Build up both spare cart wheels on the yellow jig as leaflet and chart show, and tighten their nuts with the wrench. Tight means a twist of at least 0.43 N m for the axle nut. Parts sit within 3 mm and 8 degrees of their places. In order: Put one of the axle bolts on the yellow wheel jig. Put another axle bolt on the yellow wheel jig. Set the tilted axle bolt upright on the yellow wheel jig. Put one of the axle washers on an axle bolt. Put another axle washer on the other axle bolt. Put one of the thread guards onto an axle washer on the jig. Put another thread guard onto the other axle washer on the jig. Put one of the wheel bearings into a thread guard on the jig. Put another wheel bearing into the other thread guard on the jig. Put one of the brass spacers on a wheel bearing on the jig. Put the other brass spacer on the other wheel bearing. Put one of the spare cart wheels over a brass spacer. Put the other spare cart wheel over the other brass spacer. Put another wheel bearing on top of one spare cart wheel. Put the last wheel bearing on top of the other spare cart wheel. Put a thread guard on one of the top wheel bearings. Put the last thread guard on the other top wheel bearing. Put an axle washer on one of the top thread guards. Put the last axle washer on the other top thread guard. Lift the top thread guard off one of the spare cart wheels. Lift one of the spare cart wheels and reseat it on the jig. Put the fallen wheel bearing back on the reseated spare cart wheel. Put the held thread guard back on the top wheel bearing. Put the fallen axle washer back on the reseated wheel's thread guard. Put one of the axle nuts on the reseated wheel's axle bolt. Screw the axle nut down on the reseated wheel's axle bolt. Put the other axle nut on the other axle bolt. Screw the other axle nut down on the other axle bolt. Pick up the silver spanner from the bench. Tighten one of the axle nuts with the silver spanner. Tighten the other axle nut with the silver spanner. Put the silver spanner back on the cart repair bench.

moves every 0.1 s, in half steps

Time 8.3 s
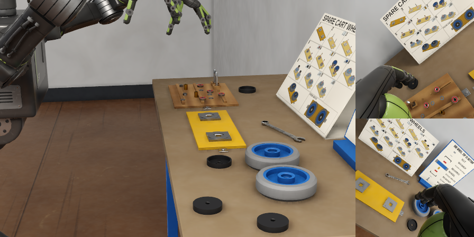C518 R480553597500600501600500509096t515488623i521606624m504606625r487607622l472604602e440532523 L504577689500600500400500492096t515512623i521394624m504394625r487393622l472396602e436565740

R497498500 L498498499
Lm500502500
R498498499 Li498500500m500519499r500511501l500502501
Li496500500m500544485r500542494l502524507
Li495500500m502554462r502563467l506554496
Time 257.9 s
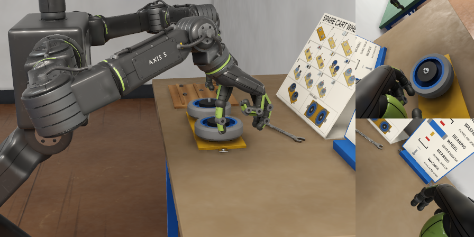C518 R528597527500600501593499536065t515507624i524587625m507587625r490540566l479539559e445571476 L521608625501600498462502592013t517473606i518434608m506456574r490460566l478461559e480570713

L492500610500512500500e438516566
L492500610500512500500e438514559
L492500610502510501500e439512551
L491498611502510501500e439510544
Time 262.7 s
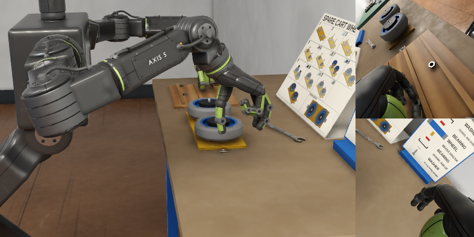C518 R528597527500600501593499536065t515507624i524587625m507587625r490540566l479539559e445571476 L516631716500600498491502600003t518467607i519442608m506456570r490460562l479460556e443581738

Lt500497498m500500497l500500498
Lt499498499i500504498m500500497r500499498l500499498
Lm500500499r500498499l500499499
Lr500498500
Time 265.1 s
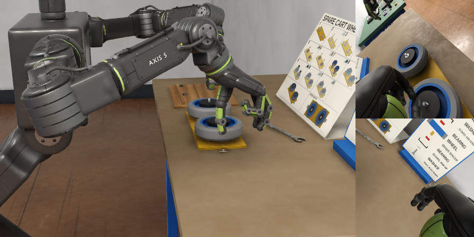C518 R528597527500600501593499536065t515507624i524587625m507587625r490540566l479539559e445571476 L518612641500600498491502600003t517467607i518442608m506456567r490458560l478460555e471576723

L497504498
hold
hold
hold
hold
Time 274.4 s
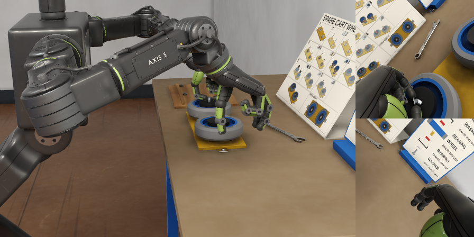C518 R528597527500600501593499536065t515507624i524587625m507587625r490540566l479539559e445571476 L518620643502600499401502516005t517468606i518439608m507457575r490460566l478460559e471575722

Lt500498500i501505500
Lt500501499i500501499
Lt500499498i500502498m500500498r500500498l501500499
L499496502m500500497r500500497l501500498
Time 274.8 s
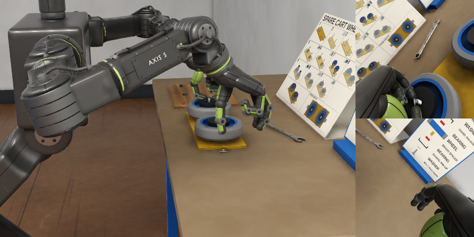C518 R528597527500600501593499536065t515507624i524587625m507587625r490540566l479539559e445571476 L518620643502600499401502516004t517468605i518441607m507457574r490460565l479460559e471575722

L499490502t501497499i501503499m500500497l501500497
L499484502m500500497r500500497
L497480500i500502500m500500497r500500497l500500498
L497478500t500496501i500503501m500500503r499500503l500501503
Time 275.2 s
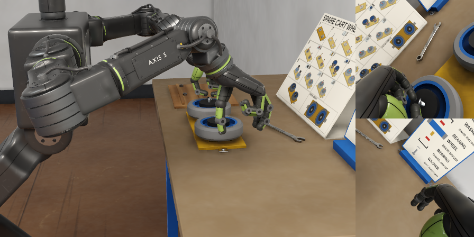C518 R528597527500600501593499536065t515507624i524587625m507587625r490540566l479539559e445571476 L518617643502600499401502516000t518465605i519444607m507457570r491460562l479460556e472574722

L498476503i500503501
L498480503i500504501
Lt499497500r500500501
Lt499497501
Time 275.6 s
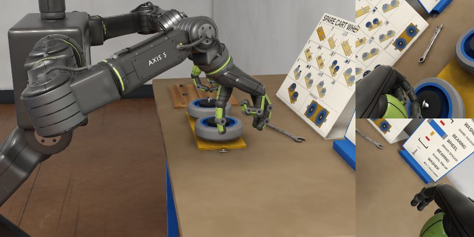C518 R528597527500600501593499536065t515507624i524587625m507587625r490540566l479539559e445571476 L518614643502600500401502516000t517462606i519448608m507457574r490460566l479461559e472572722

Lt500496500
Lt500506500i499491499
Lt500513501i498486499
Lt500512501
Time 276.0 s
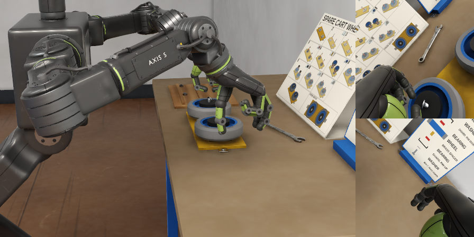C518 R528597527500600501593499536065t515507624i524587625m507587625r490540566l479539559e445571476 L518614643502600499401502516007t517469607i518437608m507457574r490460566l479461559e472572722

Li499493500
Lt500502499
hold
L499498502500502500500
L499498502500506500500
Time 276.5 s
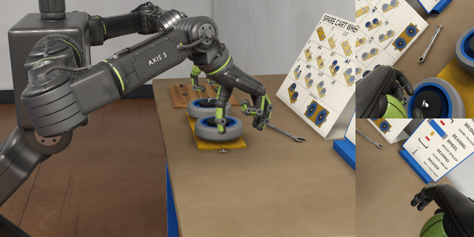C518 R528597527500600501593499536065t515507624i524587625m507587625r490540566l479539559e445571476 L518614643502600500401502517013t517473606i517433608m507457574r490460566l479461559e472572722

L499498502500512500500
L499498502500514500500
L499498502498514499500
L498500503498516499500
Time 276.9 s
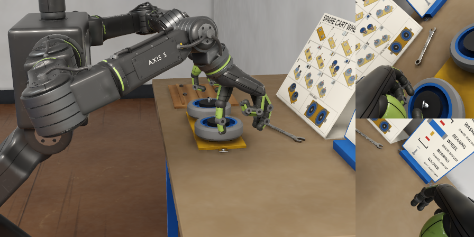C518 R528597527500600501593499536065t515507624i524587625m507587625r490540566l479539559e445571476 L518614643502600499404502526013t517473606i517433608m507457574r490460566l479461559e470573724

L497500500500516500500
L497498500500514500500
L499498502500514500500
L499500502500516500500
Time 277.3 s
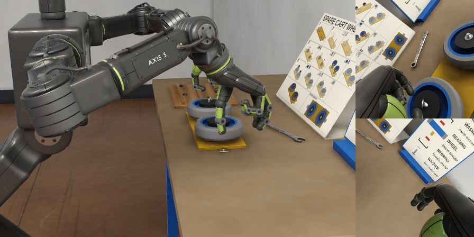C518 R528597527500600501593499536065t515507624i524587625m507587625r490540566l479539559e445571476 L518614643501600499407502537013t517473606i517433608m507457574r490460566l479461559e468573725

L499500502498516499500
L499498502498514499500
L499498502500514500500
L498500499500514500500
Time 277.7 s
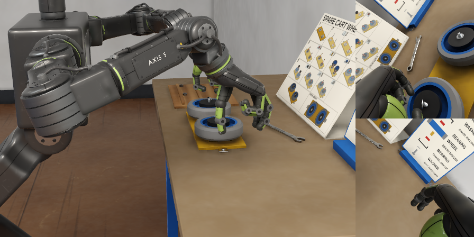C518 R528597527500600501593499536065t515507624i524587625m507587625r490540566l479539559e445571476 L518614643502600499412502548013t517473606i517433608m507457574r490460566l479461559e466574726

L498500499500514500500
L499500502500516500500
L499498502500516500500
L497498500500514500500
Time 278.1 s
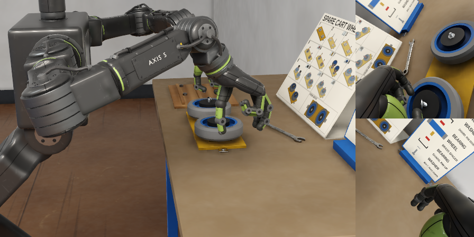C518 R528597527500600501593499536065t515507624i524587625m507587625r490540566l479539559e445571476 L518614642501600499418502558013t517473606i517433608m507457574r490460566l479461559e466574727

L497500500498514499500
L499500502498516499500
L499498502500516500500
L499500502500514500500
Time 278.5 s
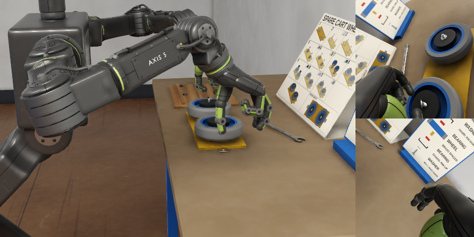C518 R528597527500600501593499536065t515507624i524587625m507587625r490540566l479539559e445571476 L518614642501600498426502567013t517473606i517433608m507457574r490460566l479461559e465575727

L498500499500514500500
L497500500500514500500
L499498502500514500500e499494502
L499498502500514500500
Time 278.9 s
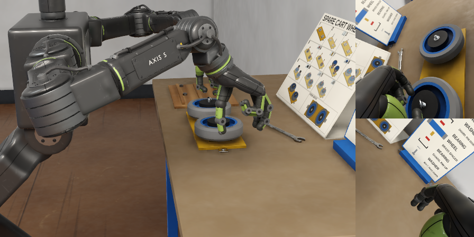C518 R528597527500600501593499536065t515507624i524587625m507587625r490540566l479539559e445571476 L518615642501600498433502574013t517473606i517433608m507457574r490460566l479461559e465575727

L497498500500514500500
hold
L499498502
hold
hold
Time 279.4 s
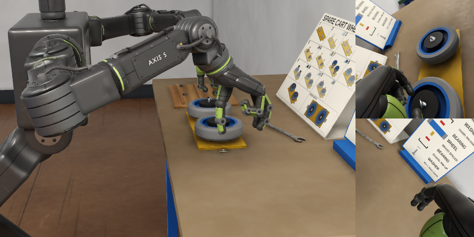C518 R528597527500600501593499536065t515507624i524587625m507587625r490540566l479539559e445571476 L518615642501600498438502578013t517473606i517433608m507457574r490460566l479461559e465575727

L497512500t500499500i500501500
L497524500t501495498i501505498m500500499r500500499l500499499
L496524502t500499500i500501500m499500500r500499500l500499500
L496518502t501495498i501505498m500500499r500500499l500500499
